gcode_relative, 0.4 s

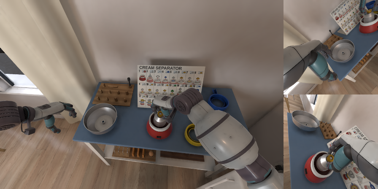R 545 -323 165, 3 0 -100, 84 55 2, 34, tips 21 31 153, 34 85 155, 8 85 154. L 520 169 220, 0 0 -100, -87 50 0, 76, tips 21 -9 153, 34 -106 154, 9 -106 154. Base. Camera 147 -222 810, 65 -1 -76, -8 -99 -6

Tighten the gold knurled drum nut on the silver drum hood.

T1 G91 G1 X1.1 Y-1.0 Z-0.7 A0.1 B0.0 C39.0 S33.5
T2 G91 G1 X0.0 Y0.0 Z0.0 A0.0 B0.0 C0.0 S77.0
